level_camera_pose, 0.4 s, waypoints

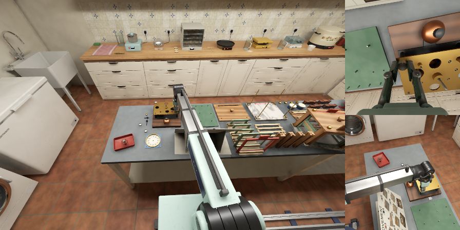R 41 789 769, 0 100 0, -100 0 9, 24. Base. Head -2 48. Camera 900, 0 74 67, 100 0 0
R510697442500600500400500509024 B500500500 E500500

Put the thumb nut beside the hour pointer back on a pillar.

R510697442500600500461500592000
